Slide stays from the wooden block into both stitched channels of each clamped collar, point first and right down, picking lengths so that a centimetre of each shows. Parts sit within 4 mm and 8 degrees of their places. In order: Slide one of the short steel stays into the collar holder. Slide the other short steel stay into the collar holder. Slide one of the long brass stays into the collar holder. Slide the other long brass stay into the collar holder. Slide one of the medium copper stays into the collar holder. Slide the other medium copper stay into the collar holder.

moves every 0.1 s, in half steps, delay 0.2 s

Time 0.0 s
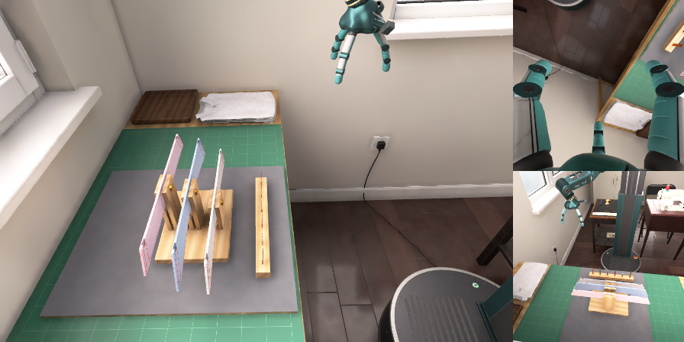C543 R559588446500600500401500511148t500416653i573542653m427542653e588510406

hold
R494506497500496502500t500506500i495497500m505497500
R483518490499488504500t500512500i490494500m510494500
R469532482495480509500i490494500m510494500
R460542473493472511500t500509500i491495500m509495500
R458544469495468511500t500506500i491495500m509495500e498568470
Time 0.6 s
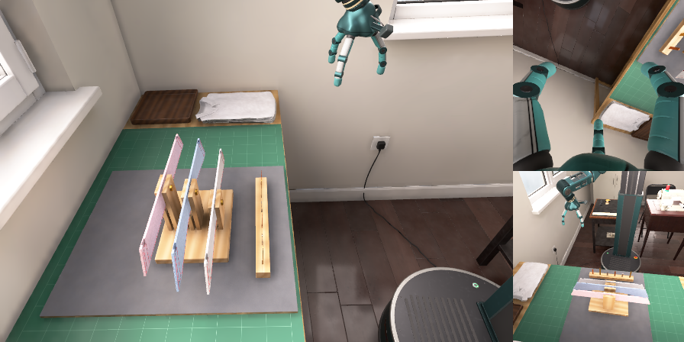C543 R557590445498600500400498507140t500422653i568539653m432539653e588512405

R464542468495468511500t500505500i491495500m509495500e502576469
R470540467495470511500t500505500i491495500m509495500
R471540463497468510500t500507500i491495500m509495500
R473540459497466510500t500508500i490495500m510495500
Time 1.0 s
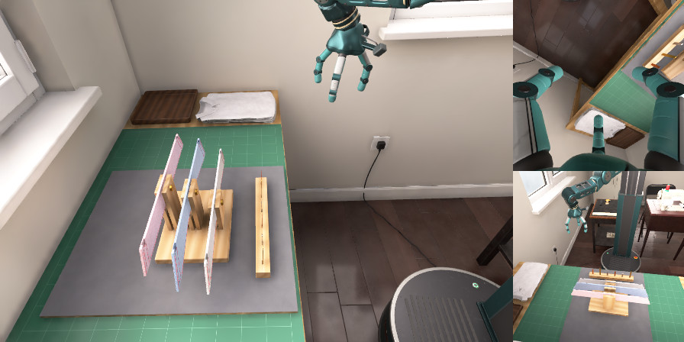C543 R548600438491599493402490483113t500433653i555532653m445532653e587526399

R478540454497464508500t500508500i490494500m510494500
R482540454497464508500t500508500i490494500m510494500
R486538451497464508500t500508500i490494500m510494500
R490534453497464508500t500508500i490494500m510494500
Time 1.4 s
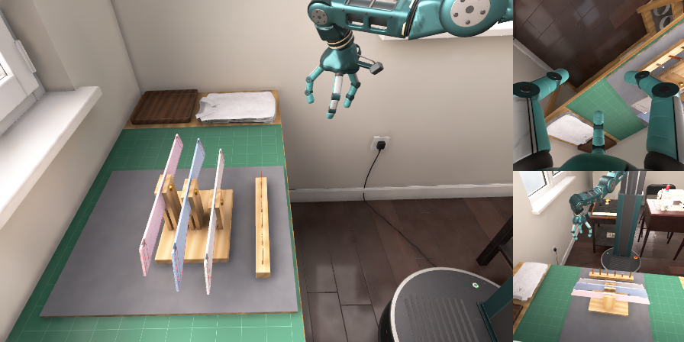C543 R542608429487598488411483458090t500442653i544525653m456525653e589539392

R496532452499462506500t500508500i489494500m511494500
R502532449499462506500t500511500i489494500m511494500
R506530449501464506500t500512500i489493500m511493500
R510526450501464506500t500512500i489493500m511493500
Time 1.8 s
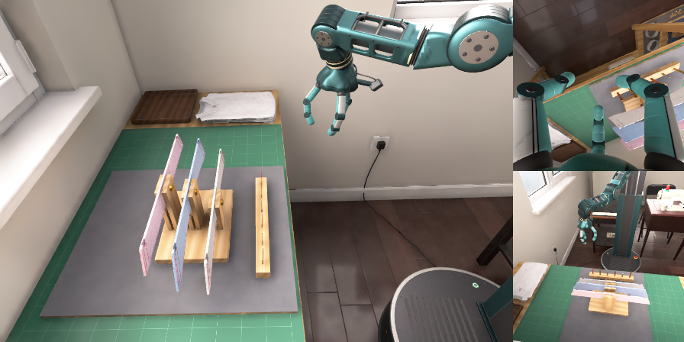C543 R541615418486597483426478436065t500452653i532519653m468519653e592551384

R514522452500464504500t500513499i488493499m512493499
R518522451502462504500t500513499i489494499m511494499
R522520451502462504500t500513500i495497500m505497500
R526518452502462504500t500512500i496498500m504498500
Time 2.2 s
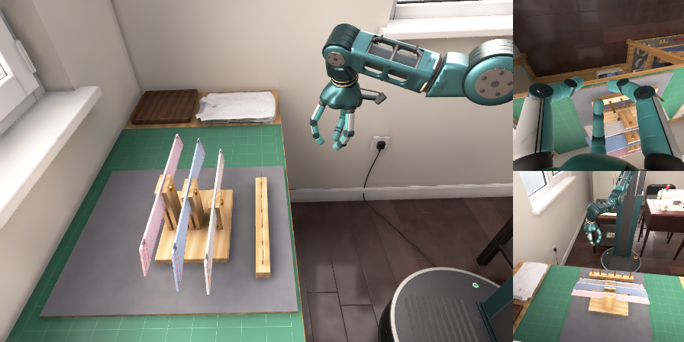C543 R543621407487597480447476418034t500467653i519511653m481511653e599562376

R531514454504464503500t500511500
R535512455504464501500t500503498i493496497m507496497
R537510457506464501500t500510495i484490491m517490491
R539506459506464501500t500501500i498499499m502499499
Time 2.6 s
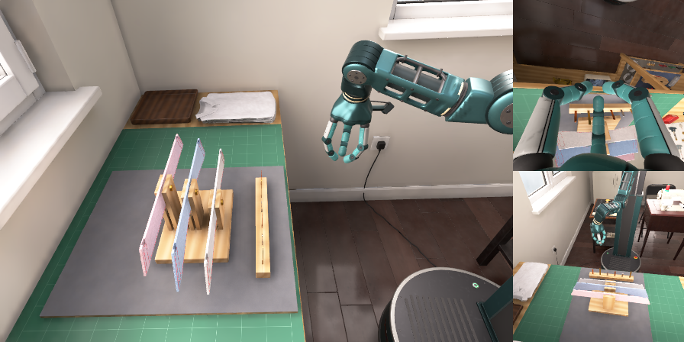C543 R549624397491598480472478406017t500482652i514508653m486508653e608572368

R544502462506464501500t500508498i493496496m507496496
R546500464508462501500t500511495i487493491m513493491
R548496466510462501500t500497502i505503503m495503503
R550492468510464501500t500495504i507504504m493504504
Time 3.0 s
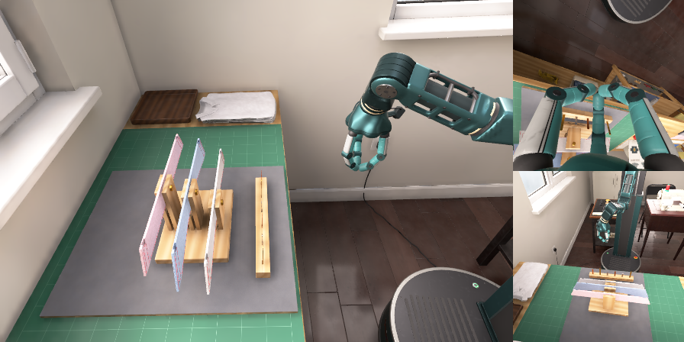C543 R557625388495598483499483401002t500488650i507504649m493504649e619579360

R553490471510466501500
R555488473510466499500
R556482477512464499500
R554480479512466501500
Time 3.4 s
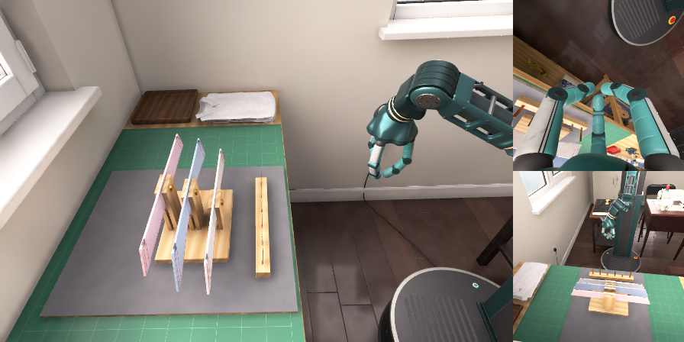C543 R568623382498600490525491404012t500485653i512507652m488507652e633584354

R544482484510474501500
R531486490508482499500
R516492496504490500500
hold
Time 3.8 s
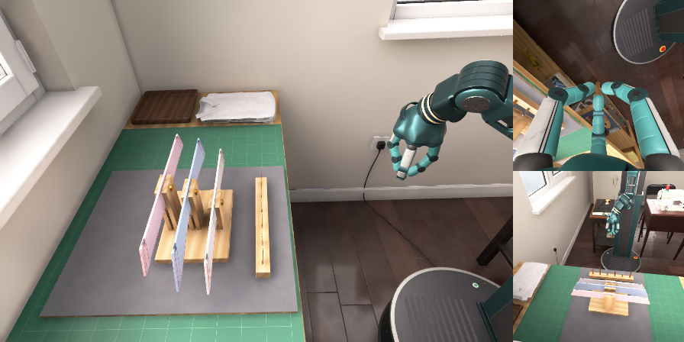C543 R579619378499600499546499411013t500485653i513507652m487507652e646586350

hold
hold
B503500500
B512500500
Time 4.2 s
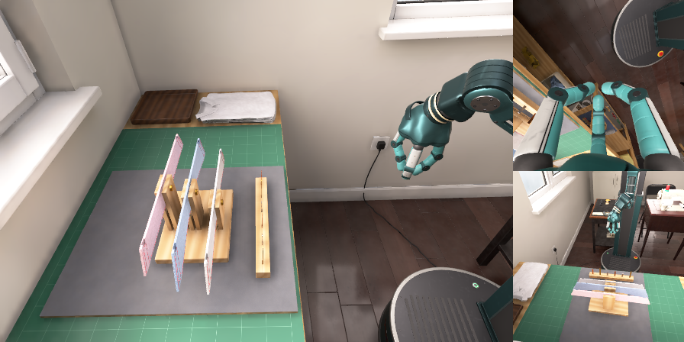C543 R580619378500600500549500413013t500485653i513507652m487507652e648586350

B523500500
B535500500
B545500500
B553500500
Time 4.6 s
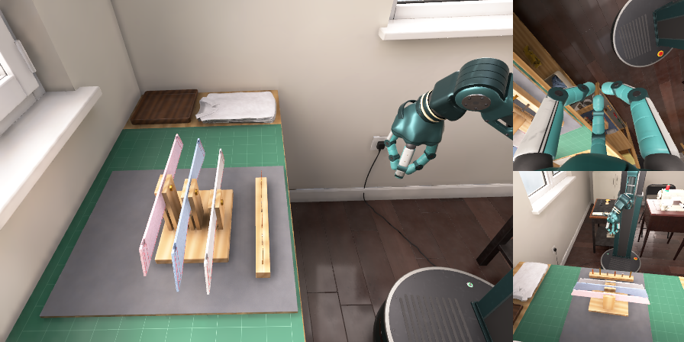C543 R574618378499600500548500412013t500485653i513507652m487507652e643586350

B559500501
B564500501
B567500501
B567500500
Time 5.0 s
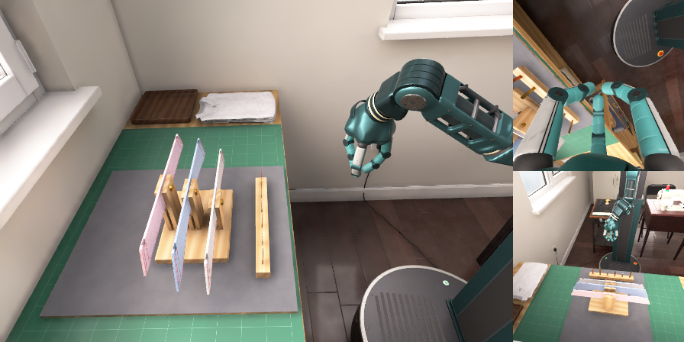C543 R550619381499600500548500413013t500485653i513507652m487507652e622586352

B566500500
B561500500
B555500500
B547500500
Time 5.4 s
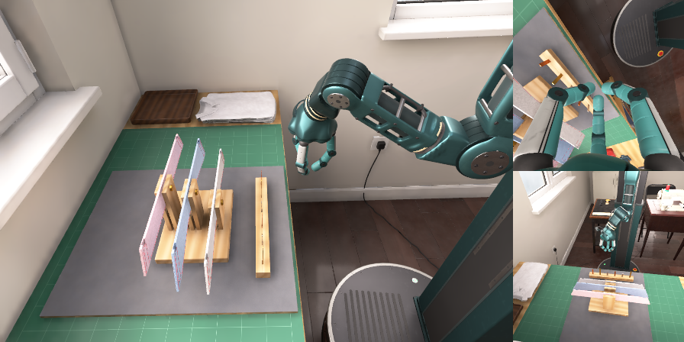C543 R521619384500600500549500413013t500485653i513507652m487507652e594586355

R506498499 B537500501
B526500501
B515500500
hold
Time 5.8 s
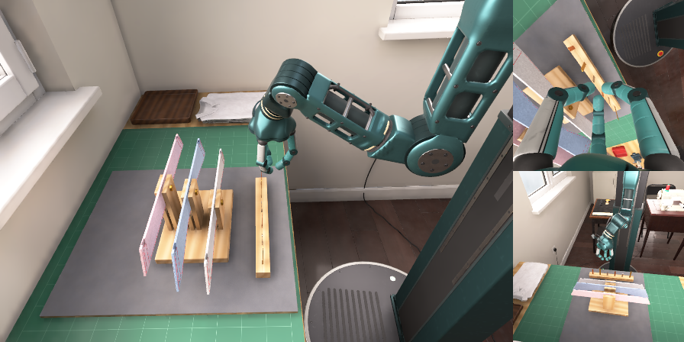C543 R503619386500600500549500413013t500485653i513507652m487507652e573586358

hold
R504498500500500500500
hold
hold
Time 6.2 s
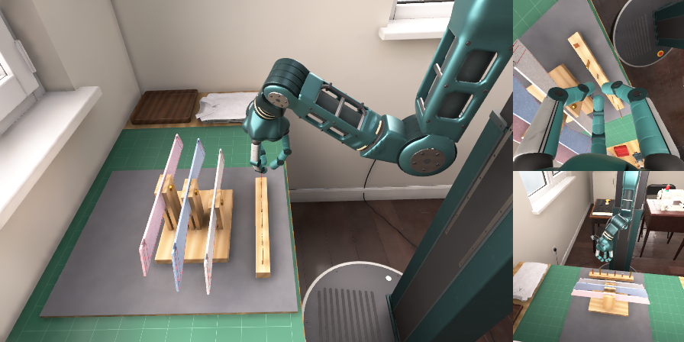C543 R501619386500600500549500413013t500485653i513507652m487507652e569586358

R491520493
R486542484500498500500
R483564476
R481578474500498500500
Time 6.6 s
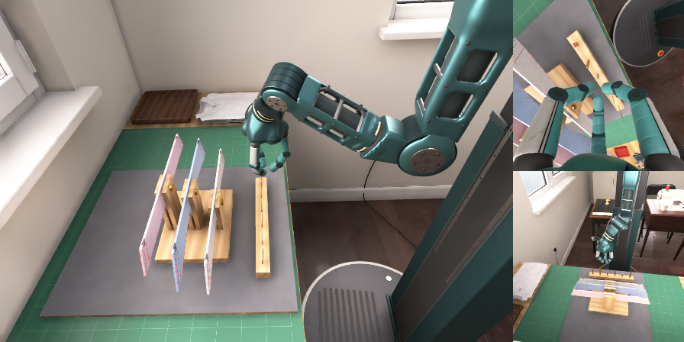C543 R500622385500600500549500413013t500485653i513507652m487507652e569586358

R485580480500498500500
R491574489
R498560496
R500544500
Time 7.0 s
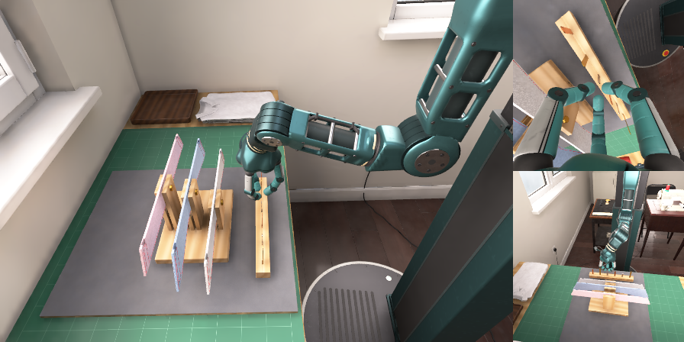C543 R496638380501600500550499413013t500485653i513507652m487507652e570586358

R502524500
hold
R500500500
hold
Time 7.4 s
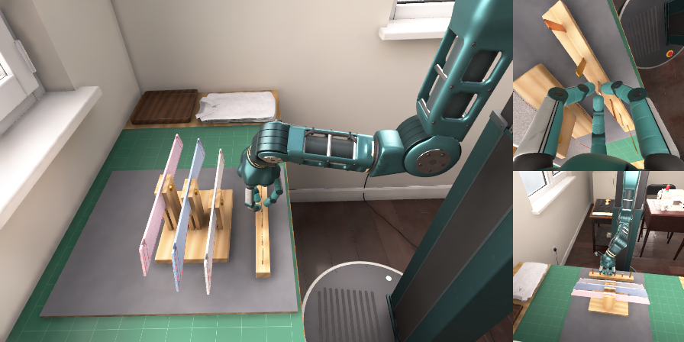C543 R496646380501600500550500413013t500485653i513507652m487507652e570586358

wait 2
Rt500506500i496498500m504497500
hold
Rt500506500i495497500m505497500
Rt500506500i495497500m505497500
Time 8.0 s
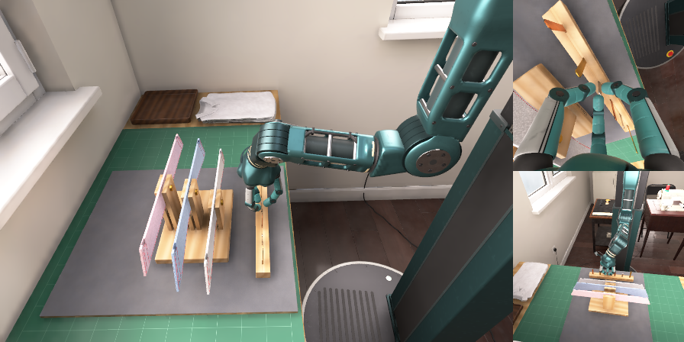C543 R496646380500600500550500413009t500488653i512507653m489507653e570586358

Ri495497500m505497500
Rt500502498i497499498m502499498
Rt500505496i493496495m507496495
Rt500506495i492495494m508496494
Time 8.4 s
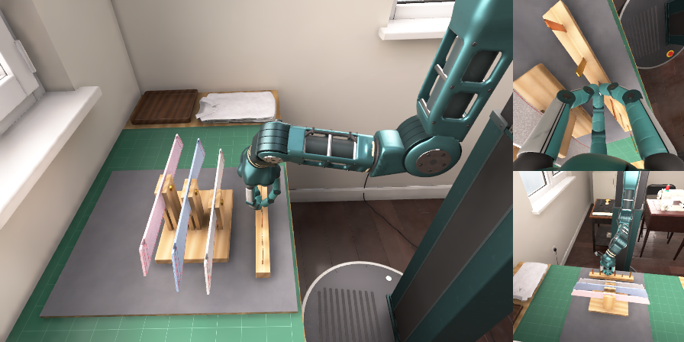C543 R496645380500600500550500413001t500492654i509505654m492505654e570586358

R500490500t500506497m507496496
R500470500i493496496
R498450502
R495436505502500502500
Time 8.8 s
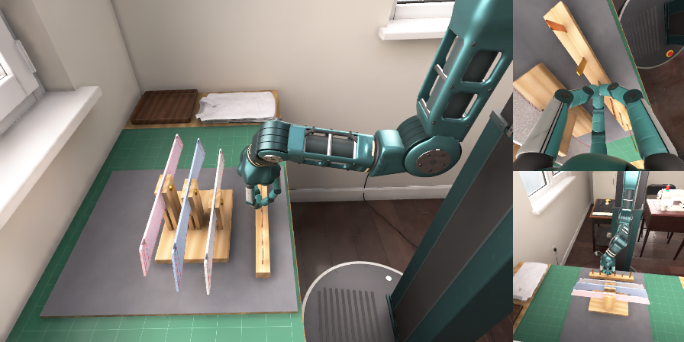C543 R496644380500600500550500413000t500492652i508505652m493504652e570586358

R482430516508498503500
R464430533515498506500
R449432544519498510500
R444432549522498511500
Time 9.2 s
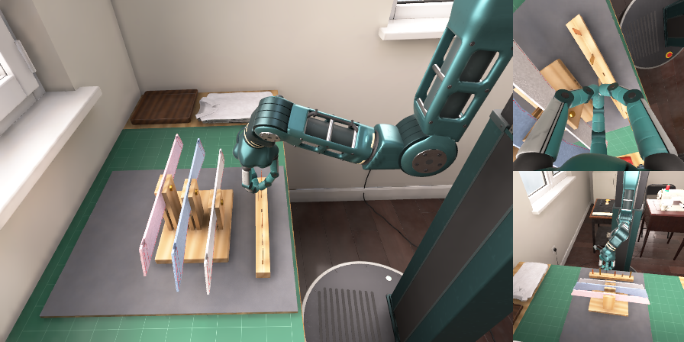C543 R494630383498600504551504414000t500492652i508505652m493504652e569586358

R444432549522498513500
R446432549522498513500
R441438545522498511500
R430446541521500508500
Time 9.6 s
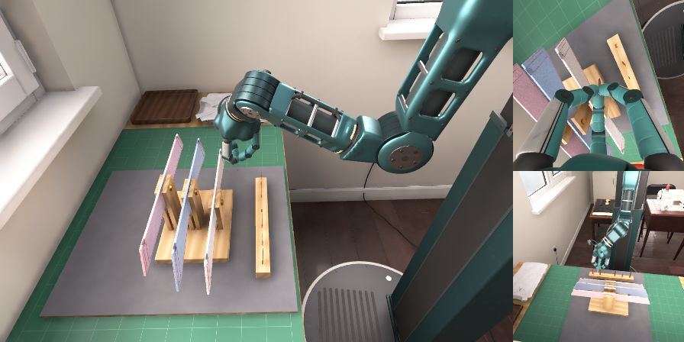C543 R482616394490598519551522417000t500492652i508505652m493504652e560585359

R417460532519500504500
R406476522514500498500
R405488514512502497500
R409492511512502497500
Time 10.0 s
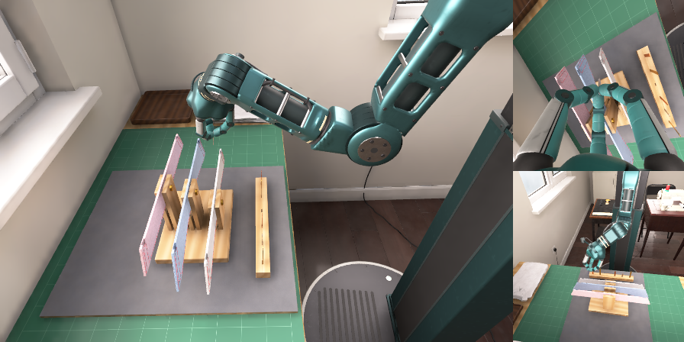C543 R466605403486593533550535421000t500492652i508505652m493504652e546582361

R425494509510502497500
R444496507506502497500
R466498504
R486498502
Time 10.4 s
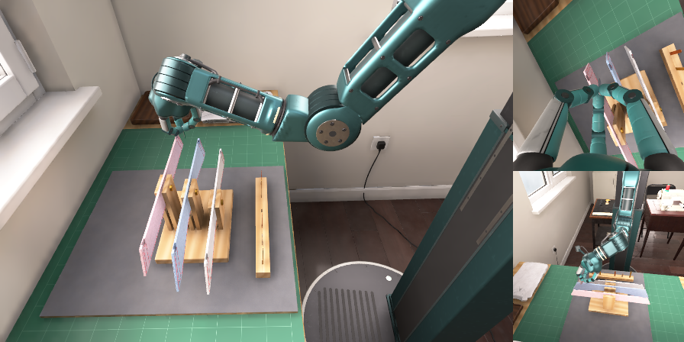C543 R448604406490591540550539423000t500492652i508505652m493504652e528574362

hold
hold
R497508506502500500500
R489514511504502498500
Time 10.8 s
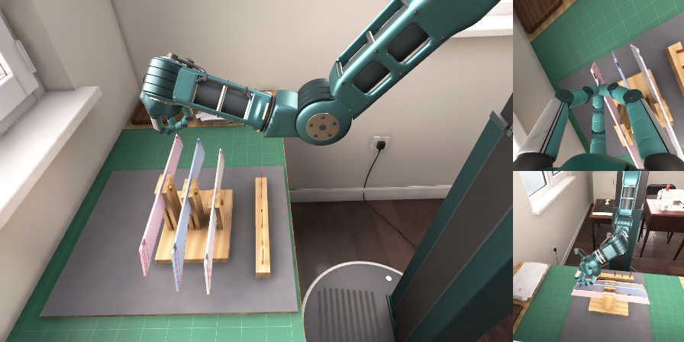C543 R445603406490591540550539423000t500492652i508505652m493504652e524571362

R487512512
R487508510502500498500
R491506507
R492500503
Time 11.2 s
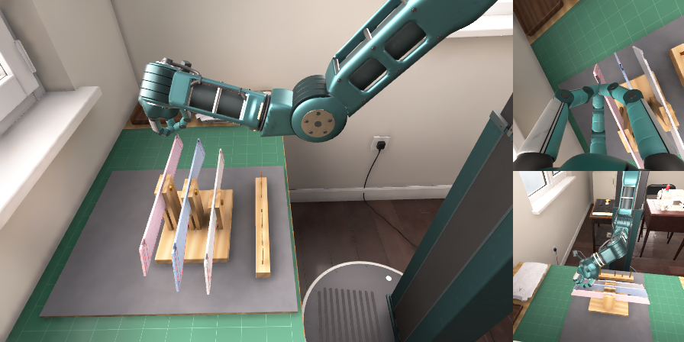C543 R443606408492591542550540423000t500492652i508505652m493504652e522569363

R494498501
R494500499
R496504500
R498504500
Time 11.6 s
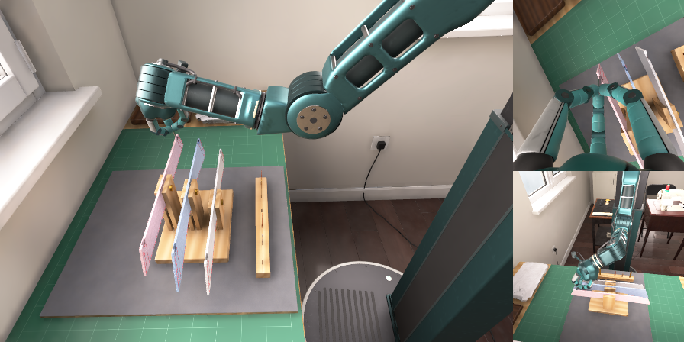C543 R442606409492591542550540423000t500492652i508505652m493504652e520568363

R500506504
R500510504
R499516506500502498500
R497520508499504494500
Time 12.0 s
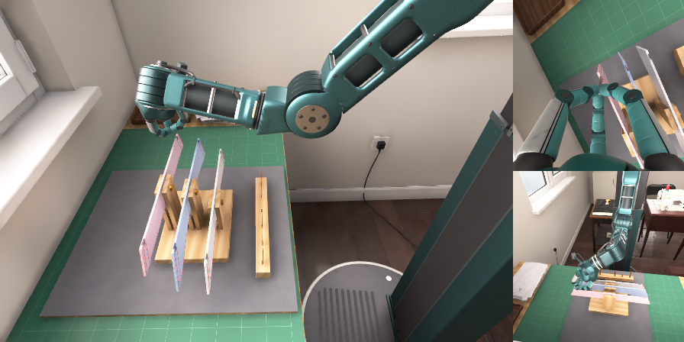C543 R441607409492590542550540423000t500492652i508505652m493504652e520568364

R495524511501504492500
R495526511501504490500
R497520508499504492500
R499512506500502496500
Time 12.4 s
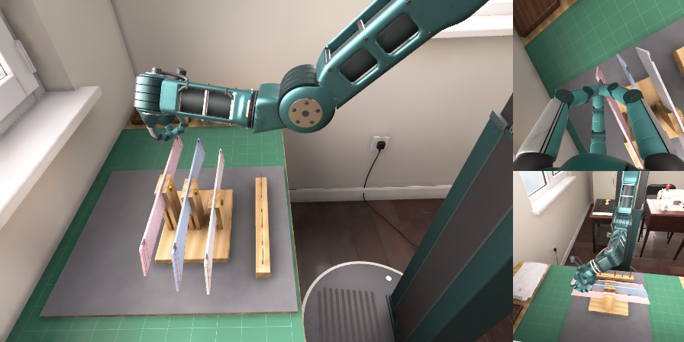C543 R441612411498591542550537422000t500492652i508505652m493504652e517565364

R500506502
hold
hold
Rt500504498i495496497m505497497
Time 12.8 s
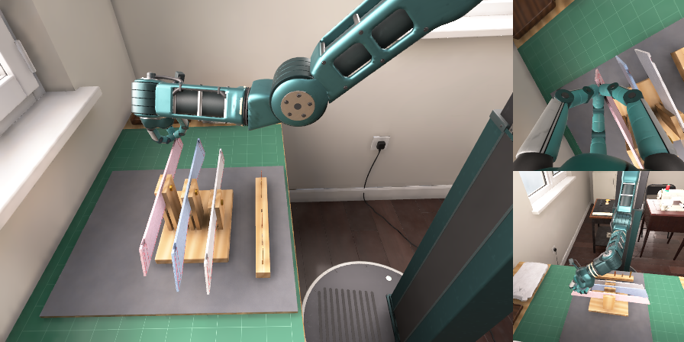C543 R441614412501591542550536421000t500492652i508505652m493504652e514563365

R500498500t500501499i498499499m502499499
Rt500499500i501500500m499500500
R500494498t500499500i501501500m499501500
R499482490t500498500i502501500m498501500
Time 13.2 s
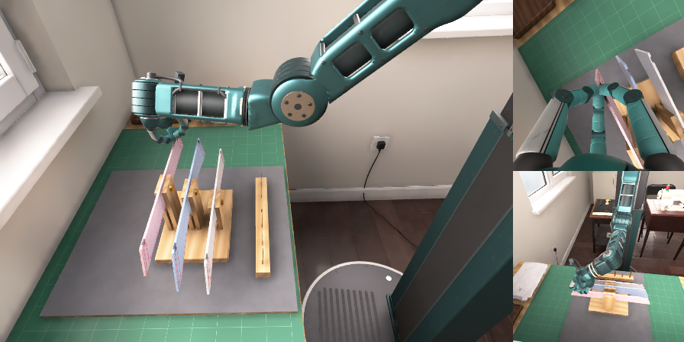C543 R441614412501591542550536421001t500492652i509505653m492504652e514563365

R504470481t500497500i502501500m498501500
R528476466494500501500t500494500i504502500m495503500
R554490451488500501500m496502500
R571504441486498504500i502501500
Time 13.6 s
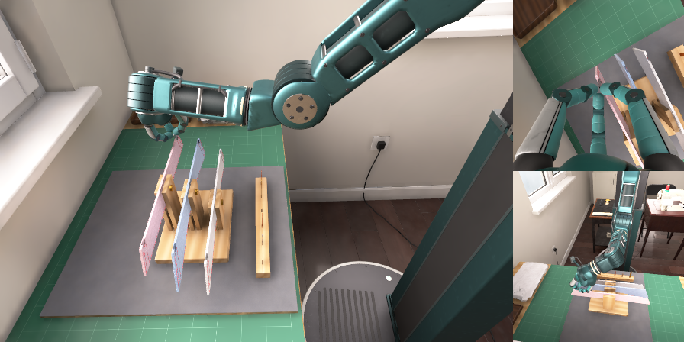C543 R441610409501591541550536421006t500489653i511506653m490506652e515563364

R579510438484498504500
R581514436484498504500
R579516436484498504500
R579518436482500504500
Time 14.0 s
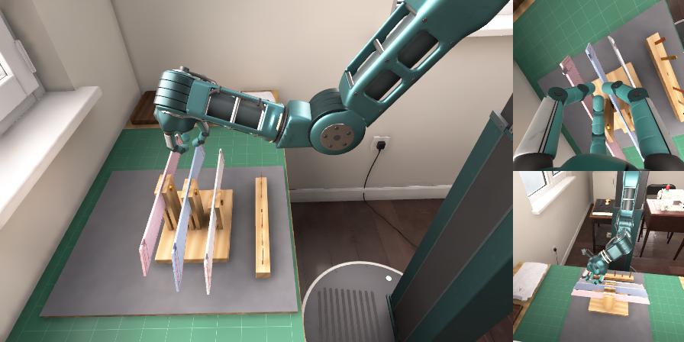C543 R456611396497595532550529418013t500485653i513508653m487507652e529574360

R579518438482500502500
R577522436484500502500
R573528435484500500500
R568536433483500496500
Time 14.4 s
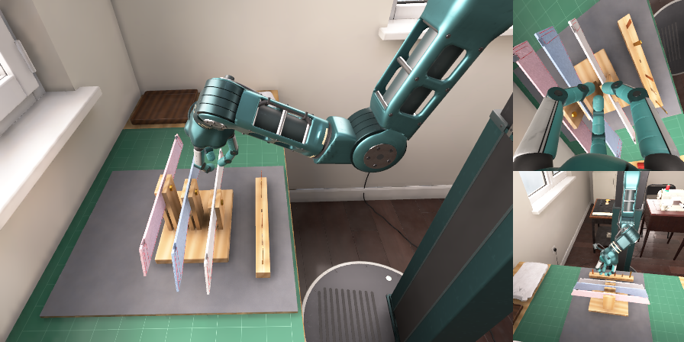C543 R473614382493598520550521416014t500485653i513508653m487507652e546582357

R562544434483500492500
R559548434485500492500
R555552437485500492500
R548556444487500492500
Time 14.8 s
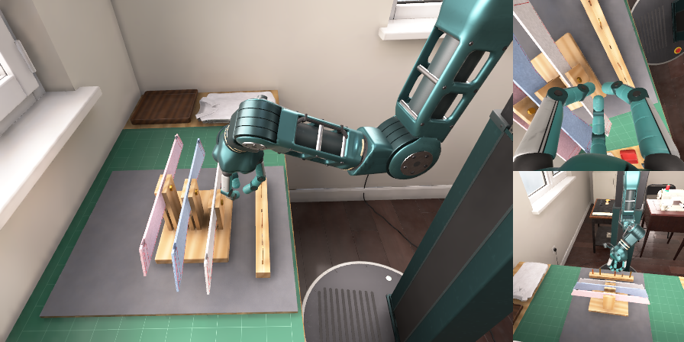C543 R487623367495599509551510414014t500485653i513508653m487508652e560585356

R539562455489502493500
R523564473
R509564491498500498500
R500554500
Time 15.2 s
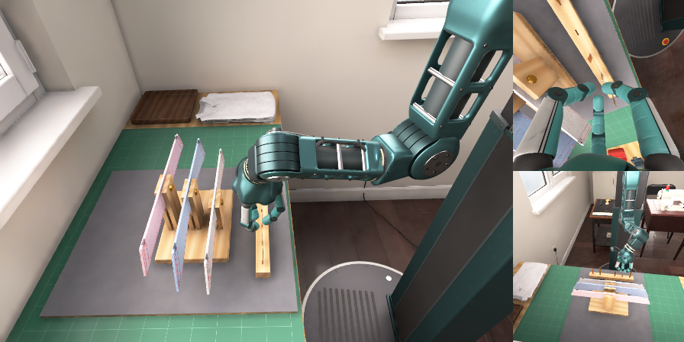C543 R496635355500600501550501414014t500485653i513508653m487508652e568586356

R498540502
R500522500
hold
R500500500
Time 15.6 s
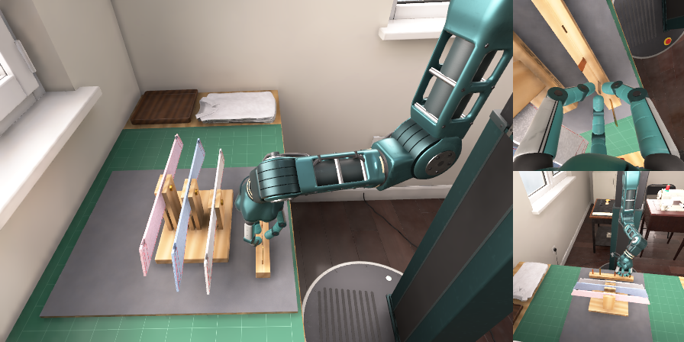C543 R496646355501600500550500414014t500485653i513508653m487508652e569586356

hold
Rt500503500i497498500m502499500
Rt500505500i495497500m504498500
Rt500505500
Rt500505500i495497500m504497500
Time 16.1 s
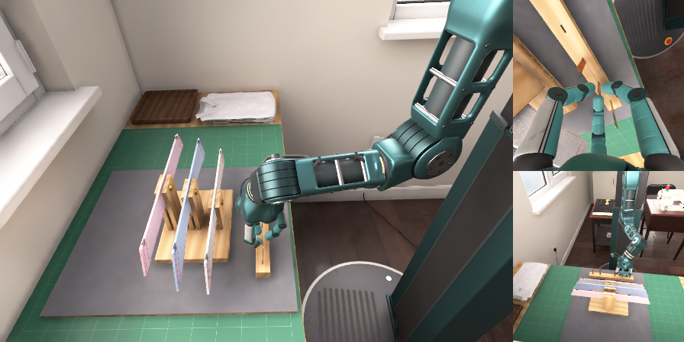C543 R496646355500600500550500414013t500485653i513507653m487507652e569586356

Rt500505500i495497500m505497500
Rt500505500i497498500
Rt500503498i496498497m503498498
Rt500505496i491495494m507496495
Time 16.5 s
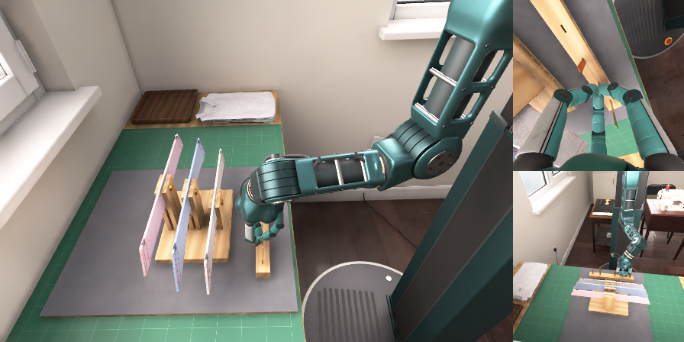C543 R496646355500600500550500414003t500491653i508505654m491505653e569586356

R500498500
R500478500
R498456500
R494438499496500500500
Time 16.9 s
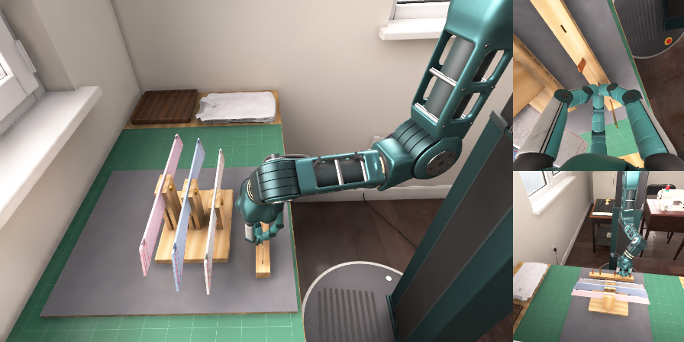C543 R496646355500600500550500414001t500492652i507504653m492504652e569586356

R485426496492500503500
R465422490485502506500
R446420484477502509500
R435418482473502511500
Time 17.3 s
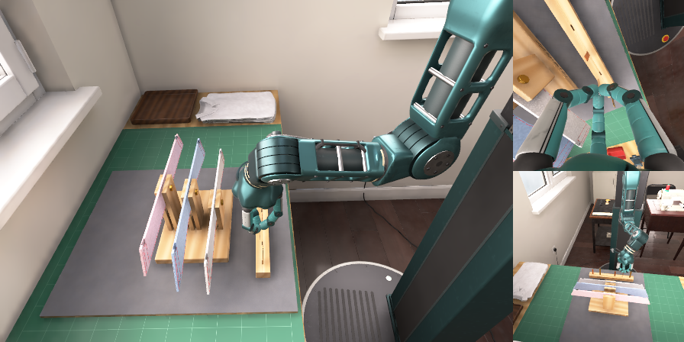C543 R495633355499600498550498414001t500492652i507504653m492504652e568586356

R435420482473502513500
R431424482473502511500
R425432483475502507500
R412454487480500502500
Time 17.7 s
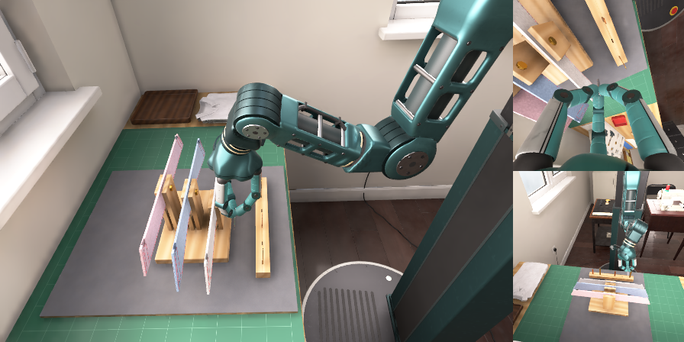C543 R482616351490597480550487414001t500492652i507504653m492504652e556585355

R400476490484498498500
R398488492487498495500
R407490493489498495500
R427494495494498497500
